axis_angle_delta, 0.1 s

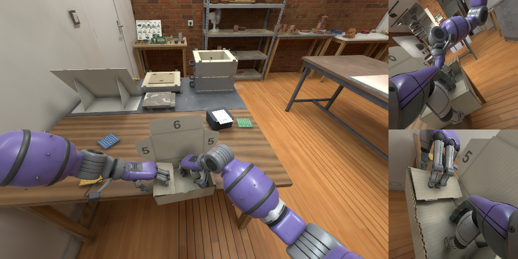R 501 -14 757, 0 0 -100, 68 73 0, 39, tips 15 20 124, 24 74 125, 6 74 125, -10 40 66. L 448 109 805, 4 -25 -97, -17 95 -26, 57, tips 15 -11 124, 24 -82 125, 7 -84 126, -10 -40 66. Base. Head -4 42. Camera 171 -6 1312, 74 -6 -66, -8 -100 0

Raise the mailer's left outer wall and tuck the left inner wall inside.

right position: -0.1 -0.2 -0.9; rotation: -0.60 0.79 -0.13 0.2; gripper: 3.7; thumb: 0.1 0.1 0.0; index: 0.0 0.0 0.0; middle: 0.1 0.0 0.0; ring: 0.0 0.0 0.0
left position: 0.1 -0.1 -0.2; rotation: 0.38 0.91 0.19 0.2; gripper: 5.0; thumb: 0.0 -0.5 0.0; index: 0.0 0.5 0.0; middle: 0.0 0.1 0.0; ring: 0.0 0.0 0.0
base: 0.0 0.0 0.0
